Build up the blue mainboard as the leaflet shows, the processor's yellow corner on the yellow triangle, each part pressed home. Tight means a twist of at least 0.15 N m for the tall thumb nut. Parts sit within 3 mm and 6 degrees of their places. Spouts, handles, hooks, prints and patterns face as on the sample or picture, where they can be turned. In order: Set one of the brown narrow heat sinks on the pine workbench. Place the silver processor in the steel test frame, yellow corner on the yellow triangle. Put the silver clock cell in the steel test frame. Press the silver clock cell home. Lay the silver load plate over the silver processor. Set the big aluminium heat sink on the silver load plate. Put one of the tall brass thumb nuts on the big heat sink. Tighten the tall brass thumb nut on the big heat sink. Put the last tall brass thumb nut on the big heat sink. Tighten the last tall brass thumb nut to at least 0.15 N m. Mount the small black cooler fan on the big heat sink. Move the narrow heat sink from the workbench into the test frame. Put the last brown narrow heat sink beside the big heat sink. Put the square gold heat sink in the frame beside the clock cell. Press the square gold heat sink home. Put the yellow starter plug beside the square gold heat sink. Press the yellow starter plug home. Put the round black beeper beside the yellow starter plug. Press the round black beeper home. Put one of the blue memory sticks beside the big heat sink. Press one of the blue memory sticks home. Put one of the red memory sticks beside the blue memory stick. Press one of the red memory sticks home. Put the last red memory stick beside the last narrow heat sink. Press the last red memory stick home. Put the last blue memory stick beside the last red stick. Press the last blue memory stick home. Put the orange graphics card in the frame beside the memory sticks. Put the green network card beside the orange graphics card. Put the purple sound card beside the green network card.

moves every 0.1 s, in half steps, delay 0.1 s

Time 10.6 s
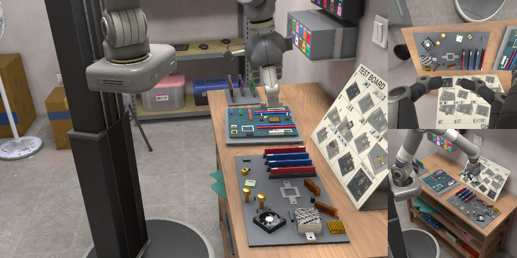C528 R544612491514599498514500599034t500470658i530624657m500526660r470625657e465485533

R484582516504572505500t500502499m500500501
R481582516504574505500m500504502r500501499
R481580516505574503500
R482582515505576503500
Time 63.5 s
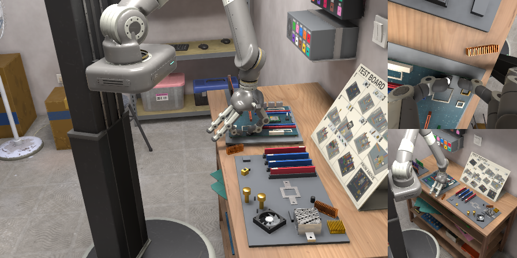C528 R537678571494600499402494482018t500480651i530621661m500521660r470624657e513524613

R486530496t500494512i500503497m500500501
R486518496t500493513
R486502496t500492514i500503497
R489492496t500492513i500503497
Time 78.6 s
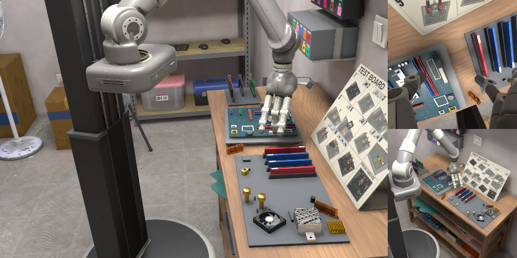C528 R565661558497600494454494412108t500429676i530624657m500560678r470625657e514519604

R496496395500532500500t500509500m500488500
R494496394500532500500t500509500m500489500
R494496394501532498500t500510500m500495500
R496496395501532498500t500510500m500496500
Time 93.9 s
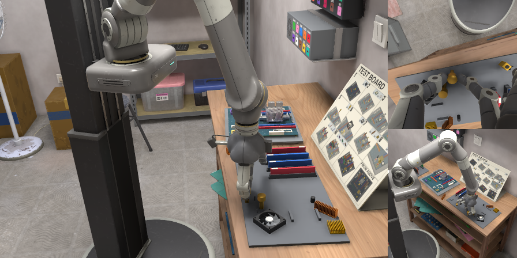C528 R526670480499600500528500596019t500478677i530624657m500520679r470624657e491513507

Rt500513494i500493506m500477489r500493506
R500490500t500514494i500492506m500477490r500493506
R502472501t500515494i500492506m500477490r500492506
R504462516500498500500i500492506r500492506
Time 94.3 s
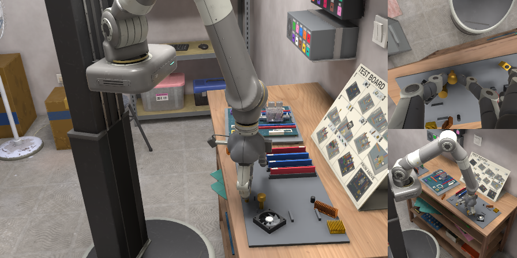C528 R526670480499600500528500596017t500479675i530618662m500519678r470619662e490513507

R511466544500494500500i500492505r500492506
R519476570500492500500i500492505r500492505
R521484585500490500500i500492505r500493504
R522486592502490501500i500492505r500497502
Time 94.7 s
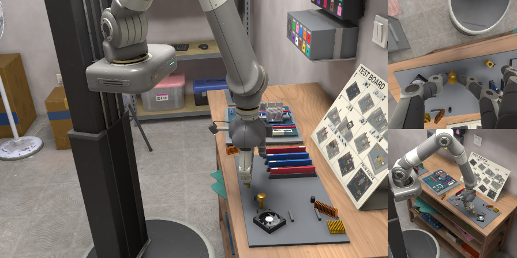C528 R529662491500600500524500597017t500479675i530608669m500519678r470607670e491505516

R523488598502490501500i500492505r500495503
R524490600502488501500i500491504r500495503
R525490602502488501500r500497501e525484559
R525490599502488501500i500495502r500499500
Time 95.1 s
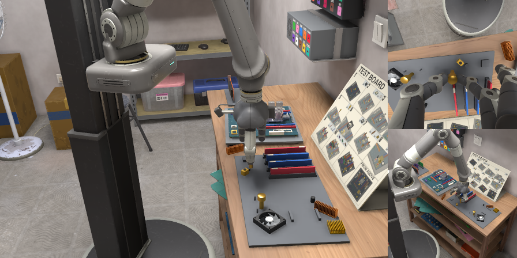C528 R533660510499600500516500599017t500479675i530599674m500519678r470603673e494502525

R525490599501488498500r500498501
R522490599503488499500r500496502
R525490599502488501500
R525490599502488501500
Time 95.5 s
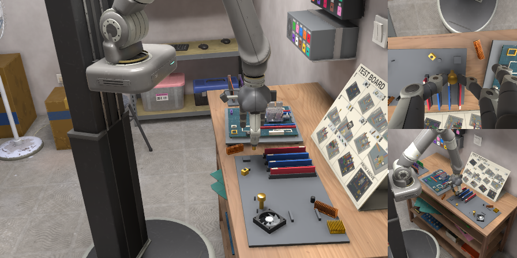C528 R539658533499600501507499600017t500479675i530595676m500519678r470600674e499499538

R524490600503488499500
R523488598501488498500r500498501
R525488599500488500500
R526490600502488501500
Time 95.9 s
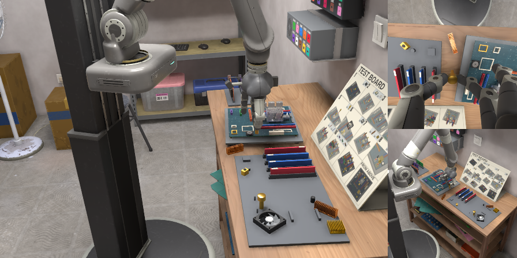C528 R544656555499600502498498600017t500479675i530594676m500519678r470598675e502498550

R525492599503490499500
R523490598503490499500
R523490598502488501500e511506556
R523494593500488500500e512508554
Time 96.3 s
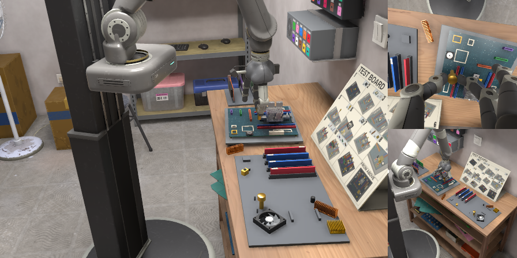C528 R551653580499600502488498599017t500479675i530594676m500519678r470596676e505498565

R521500585501490498500
R516510563503492499500
R508524533
R503524511
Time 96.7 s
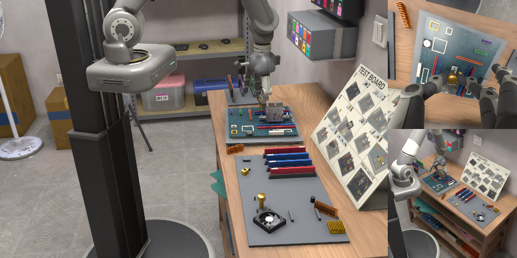C528 R554654595499600502482497598017t500479675i530594676m500519678r470596676e508501571

R501512503
hold
hold
hold
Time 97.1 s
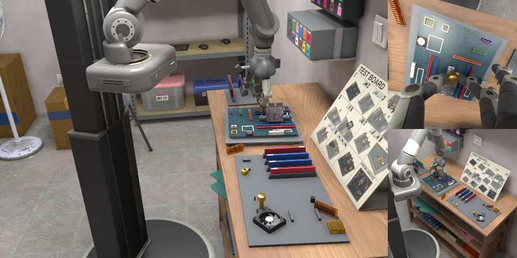C528 R555657597499600503481497598017t500479675i530594676m500519678r470596676e510503572

R501506498498500499500
R501512498
R501514498497500501500
R501516498
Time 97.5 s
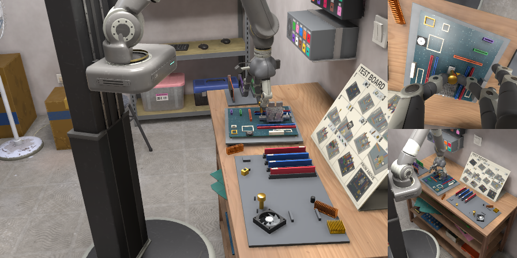C528 R555659597499600502481498598017t500479675i530594676m500519678r470596676e511505574

R500514500
R498510499
hold
R500502500
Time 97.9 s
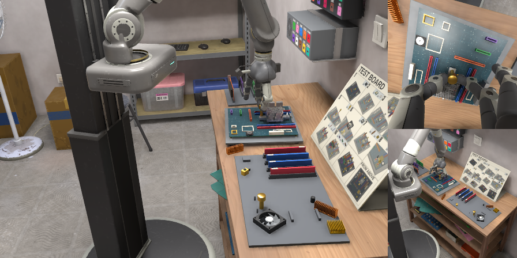C528 R555661597498600501481498598017t500479675i530594676m500519678r470596676e513506574

hold
hold
R500500500500502500500t500520491i500501500m500469485
R500500500500506500500t500521491m500467484
R500500500500514500500r500499500
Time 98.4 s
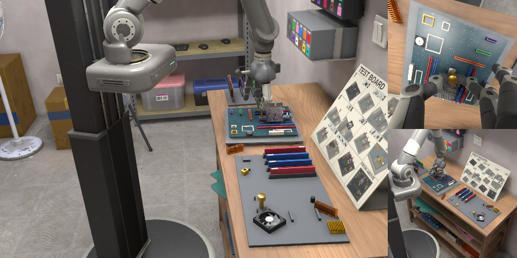C528 R555662597498600501482498598017t500479675i530595676m500519678r470596676e513506574

R500500500500524500500i500499500m500466484
R500500500498556499500
R500500500497588501500
R501500498499602502500
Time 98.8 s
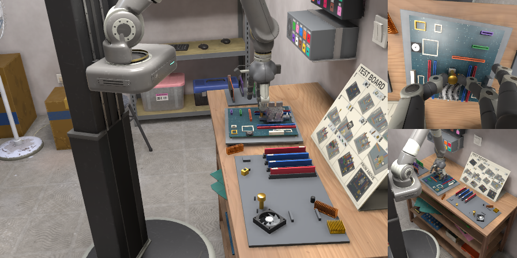C528 R555662597499600501507499600016t500479675i530594676m500519678r470595676e512506577

R501500498499604502500
R501500498499604502500
R501500498497602501500
R499500497497602501500e486502550
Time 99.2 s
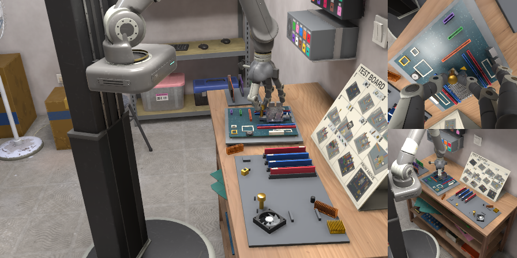C528 R555662597499600502576500564016t500479675i530594676m500519678r470595676e510506585

R499500497499604502500
R499500497499604502500
R499500497499604502500
R499500497498602503500
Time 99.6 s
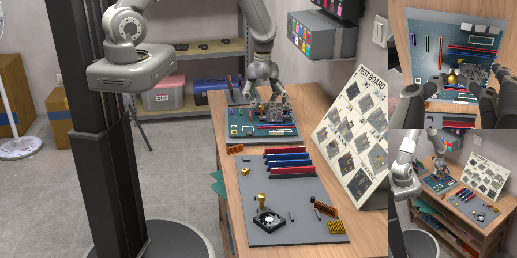C528 R555662597499600502598501479016t500479675i530594676m500518678r470595676e507507597

R499500497498602503500
R498500499497604501500
R498500499497604501500
R498500499499602502500
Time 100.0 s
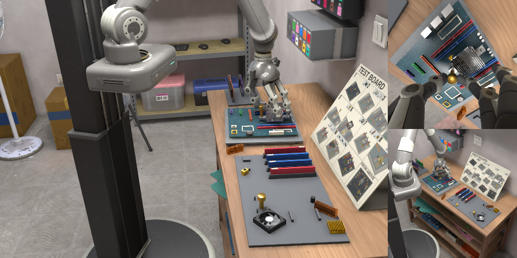C528 R555662597499600501552501415016t500479675i530594676m500518678r470595676e504509608

R498500499499602502500e484520551
R498500499499602502500
R498500499499604502500
R498500499499604502500
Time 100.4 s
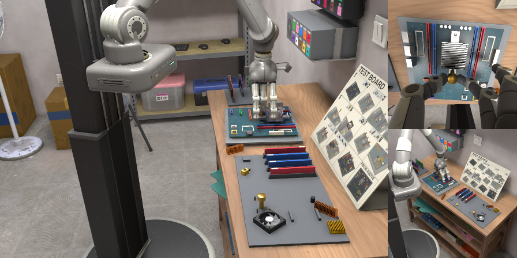C528 R555662597499600501485501401016t500479675i530594676m500518678r470595676e501513616

R498500499497602501500
R498498499497602501500
R498498499499604502500
R498500499500604500500
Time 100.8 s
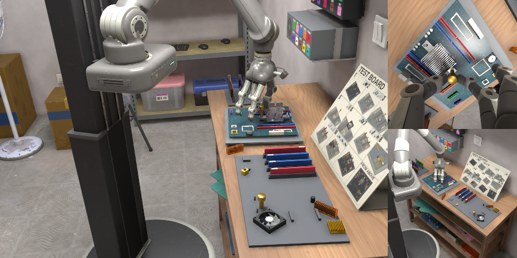C528 R555662597499600501418499442016t500479675i530594676m500518678r470595676e497519626

R500500500498598499500e479540546
R500498500497574501500
R500498500499546502500
R500500500500522500500
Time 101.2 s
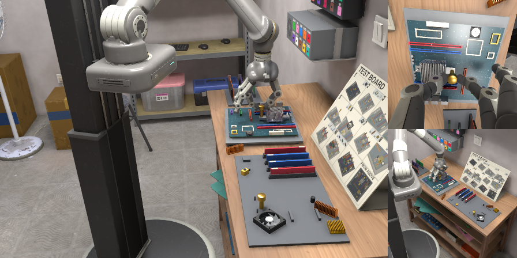C528 R555662597499600501401499510016t500479675i530594676m500518678r470595676e493527636

hold
hold
R500498500500496500500t500517493m500475489r500499500
R500498500502492501500t500506498m500491497r500499500
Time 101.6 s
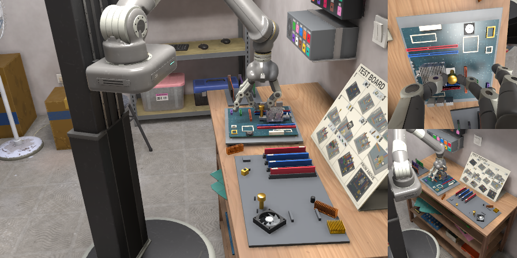C528 R555662597499600501402499520016t500479675i530594676m500518678r470595676e493528637

R500496500500488500500t500499500m500501500r500501500
R500492500500480500500t500498500m500502500r500501500
R498492499501444498500t500497500m500502500
R498496499501408498500t500496500m500503500
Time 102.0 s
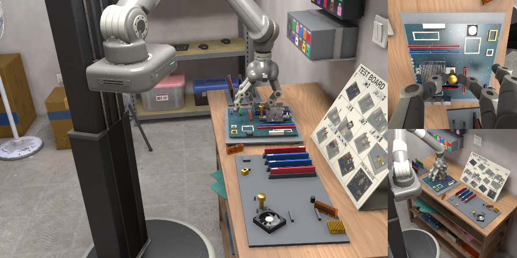C528 R555661597499600501401498510020t500477676i530594676m500521678r470596676e493527635

R498500499499394497500t500495500i500514493m500505500r500514492
R500500500499392497500t500495500i500517491m500504500r500518489
R500498500500392500500t500498500i500521488r500523486
R500498500500392500500i500518488r500517488
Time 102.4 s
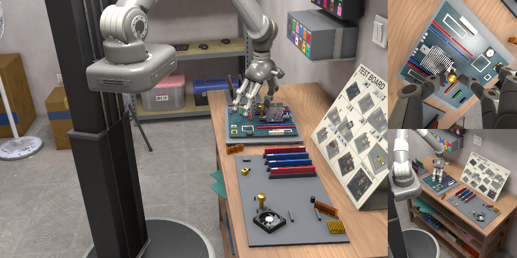C528 R555661597500600500422500438029t500472676i530605671m500525678r470606671e496518626

R502500501500392500500i500513490r500511492
R500500500500392500500r500506495
R500500500502392501500i500504496
R498500499502392501500i500504496e516482454
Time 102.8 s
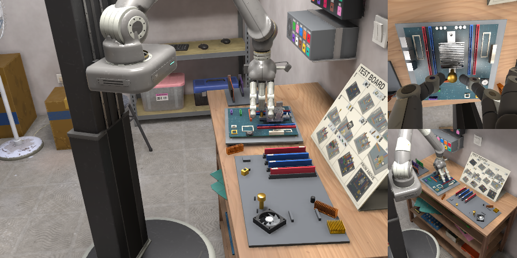C528 R555661597500600500506500400031t500472676i530621660m500526678r470624658e501510612

R500498500500394500500i500505496r500501499
R499498502500394500500
R500500500502392501500
R499500497502392501500i500501499
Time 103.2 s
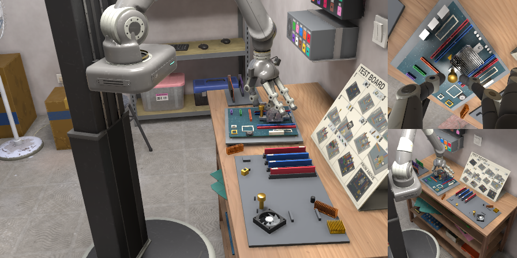C528 R555660597500600500571500430031t500472676i530624658m500526678r470623658e503507604

R501498498501394498500
R500500500501394498500r500502498
R498500499500392500500
R501500498500392500500
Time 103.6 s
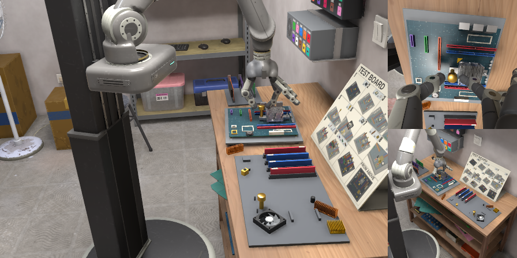C528 R555661597500600500600500507031t500472676i530625657m500526678r470623658e507505593

R500500500500394500500
R500500500500394500500
R498500499500392500500e510500464
R498500499500392500500
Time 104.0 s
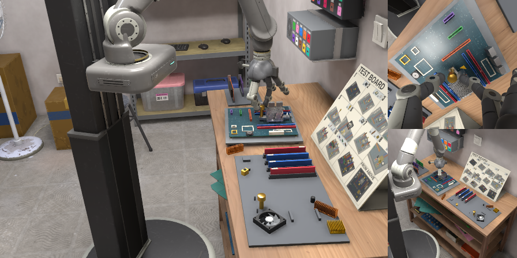C528 R555661597500600500561500579031t500472676i530625657m500526678r470623659e509505584

R500500500500394500500
R500500500500394500500
R500500500500392500500
R500500500500396500500
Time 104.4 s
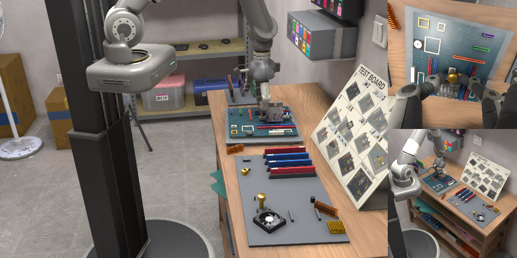C528 R555661597500600500481500598031t500472676i530625657m500526678r470623659e512505575

R501502498500420500500
R500506500500448500500
R499506502500476500500
R500502500500494500500
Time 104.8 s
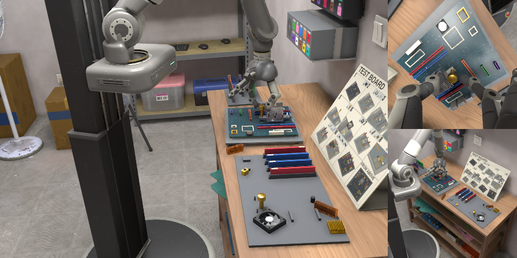C528 R555661597500600500427500568031t500472676i530625657m500526678r470623659e514507569

hold
hold
R500500500500504500500t500508500m500491500r500502498
R500500500500508500500t500502500m500496499
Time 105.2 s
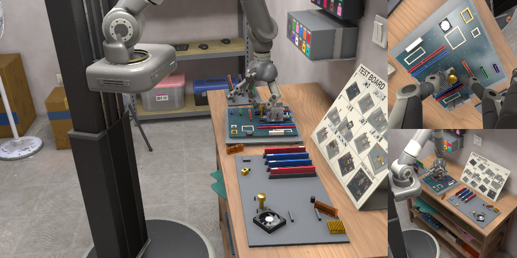C528 R555661597500600500425500566030t500473676i530625657m500526678r470623659e514507568

R500500500500514500500t500509497i500496504m500485495r500499500
R500500500500524500500t500517494i500493506m500474489r500497503e496498514
R499500497500554500500t500523491i500493506m500467484r500494505
R499498497500586500500i500492506r500493505
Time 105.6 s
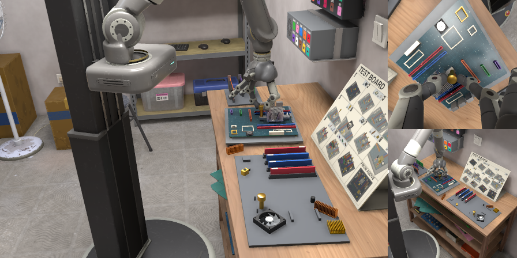C528 R555662597500600500433500574018t500478675i530622659m500519677r470619662e514507570

R500498500500600500500i500492506r500492506
R500498500500602500500i500492506r500493505
R498498499500600500500i500492505r500493505
R498498499500600500500i500492505r500495503e490496540
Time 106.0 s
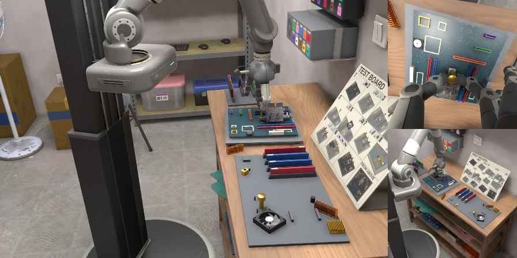C528 R555662597500600500499500600017t500479675i530613667m500519677r470611668e512506577

R498498499499600502500i500492505
R500498500499600502500i500492505m500468484
R498498499500600500500r500497502
R498498499500600500500r500496502
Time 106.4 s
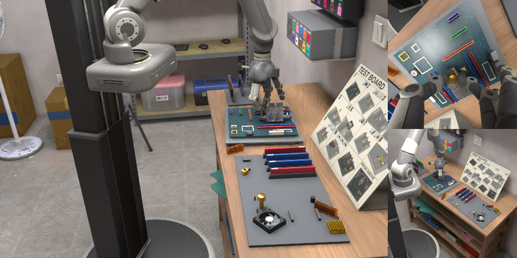C528 R555662597499600500570500571017t500479675i530603673m500519677r470606671e510505586

R500498500500600500500
R500498500500600500500e484504546
R498498499500600500500r500497501
R498498499499600502500
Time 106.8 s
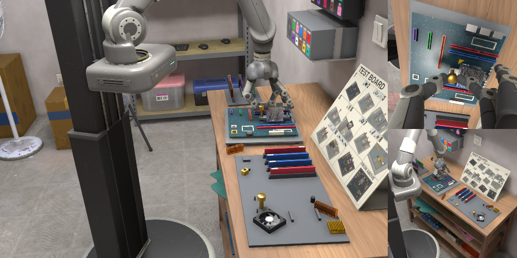C528 R555662597500600501600500500017t500479675i530600675m500519677r470602673e507506594

R500498500499600502500r500496502
R500498500500600500500r500496502
R498498499500600500500
R498498499499600502500
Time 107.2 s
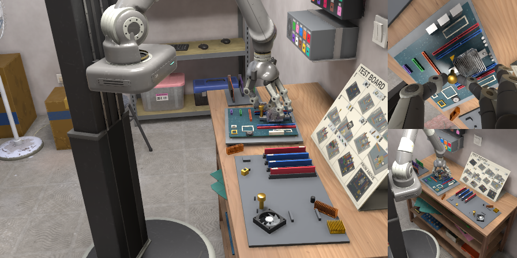C528 R555662597500600501571501429017t500479675i530600675m500519677r470598675e504508604

R500498500499600502500
R500498500500600500500
R498498499498600499500
R500498500498600499500
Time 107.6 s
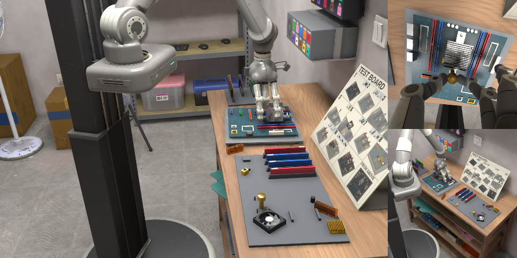C528 R555662597500600501500501400017t500479675i530600675m500519677r470596676e501512614

R500498500500602500500
R498498499500602500500e481532551
R500498500500600500500
R500498500500600500500
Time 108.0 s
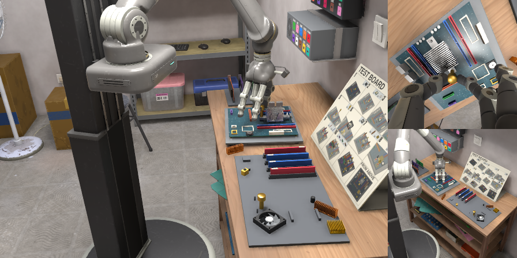C528 R555662597500600501429500430017t500479675i530600675m500519677r470596676e497518625

R500498500500600500500
R500498500500596500500
R500498500500572500500
R500498500500544500500
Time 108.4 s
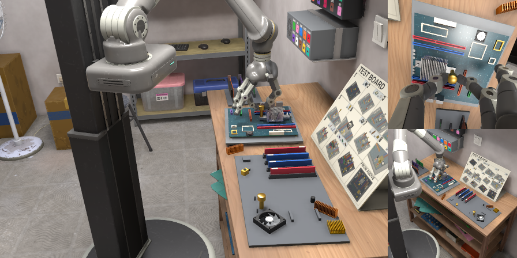C528 R555662597500600501400500499017t500479675i530600675m500519677r470596676e493526635

R500498500500522500500
hold
hold
R498498499500496500500t500515494m500475490r500499500
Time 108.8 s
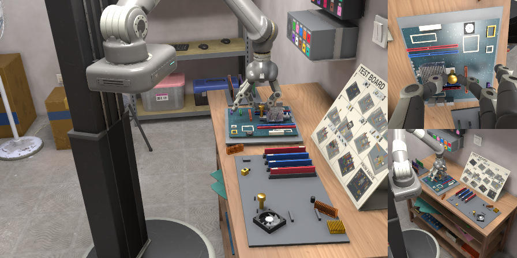C528 R555662597500600500402500521017t500479675i530600675m500519677r470596676e492528637

R498496499500492500500t500505498m500491497
R500494500500488500500t500499500m500501500r500501500
R500492500500480500500t500498500m500502500r500501500
R501492498500444500500t500497500m500503500
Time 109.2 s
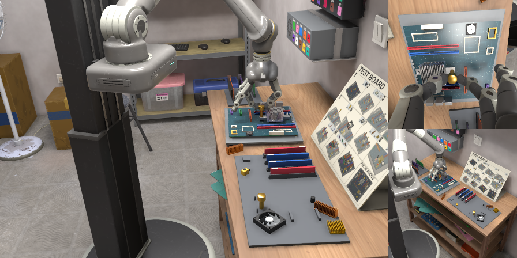C528 R555662597500600501401500515019t500478675i530600675m500520678r470595676e492527636

R498496499500408500500t500497500
R498500499500394500500
R500500500500392500500t500498500i500508495m500502500r500509495
R500500500500392500500t500498500i500514491m500502500r500516490e516470458
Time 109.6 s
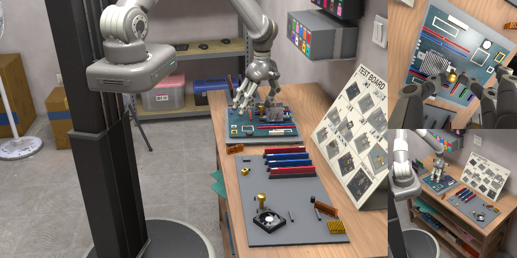C528 R555661597500600500415500447025t500474675i530600675m500523678r470596676e496518626

R500498500500392500500i500519487m500502500r500517490
R500498500500392500500i500515489m500502500r500518488
R500500500500392500500i500511491r500513490
R498500499500394500500i500507494r500509492
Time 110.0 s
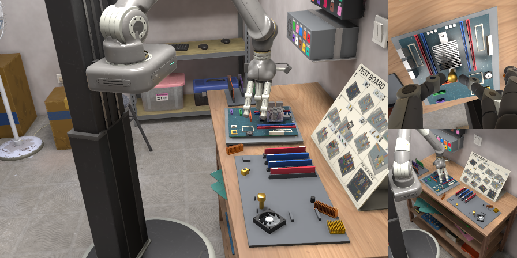C528 R555661597500600500484500401029t500473676i530619662m500525678r470617663e500512616

R498500499502392501500r500505495
R500498500502392501500
R501498498500392500500r500502499
R500500500500392500500i500501499
